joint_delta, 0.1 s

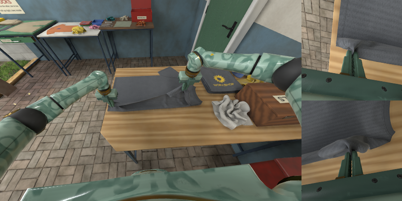R joints 92 40 -102 82 -118 86 -160, 555 -256 953, 8 0 -100, -4 -100 -1, 4. L joints 63 29 -68 73 98 -107 71, 531 211 868, -5 0 -100, -3 -100 0, 3. Torso joints 372. Base. Head -5 52. Camera 129 -7 1402, 61 -5 -79, -9 -100 0

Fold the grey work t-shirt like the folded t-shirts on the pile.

R467471507437494453494499 L502479502452496505473499 B500500500
